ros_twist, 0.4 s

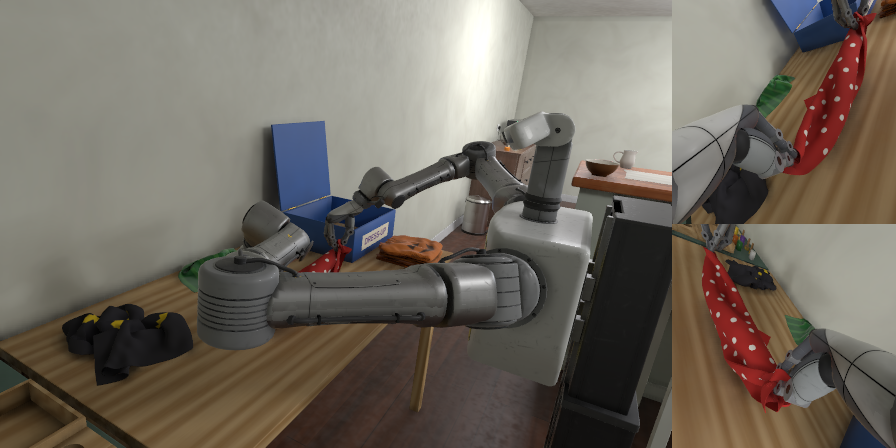R 615 -241 933, 0 0 -100, 82 57 0, 0, tips 17 42 134, 26 58 136, 4 59 137, -11 52 132. L 616 156 933, 0 0 -100, -82 58 0, 0, tips 18 -48 133, 27 -55 136, 5 -50 135, -11 -52 131. Base. Camera -2 921 1426, 45 -84 -31, -87 -50 7

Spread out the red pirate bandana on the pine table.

right_twist: {linear: {x: -0.030, y: 0.000, z: -0.027}, angular: {x: 0.00, y: 0.00, z: 0.00}}
right_gripper: {position: 0.000}
right_thumb: {thumb_x: 0.000, thumb_y: 0.000, thumb_z: 0.000}
right_index: {index_x: 0.000, index_y: 0.000, index_z: 0.000}
right_middle: {middle_x: 0.000, middle_y: 0.000, middle_z: 0.000}
right_ring: {ring_x: 0.000, ring_y: 0.000, ring_z: 0.000}
left_twist: {linear: {x: -0.029, y: -0.001, z: -0.027}, angular: {x: 0.00, y: 0.00, z: 0.00}}
left_gripper: {position: 0.000}
left_thumb: {thumb_x: 0.000, thumb_y: 0.000, thumb_z: 0.000}
left_index: {index_x: 0.000, index_y: 0.000, index_z: 0.000}
left_middle: {middle_x: 0.000, middle_y: 0.000, middle_z: 0.000}
left_ring: {ring_x: 0.000, ring_y: 0.000, ring_z: 0.000}
cmd_vel: {linear: {x: 0.000, y: 0.000}, angular: {z: 0.000}}
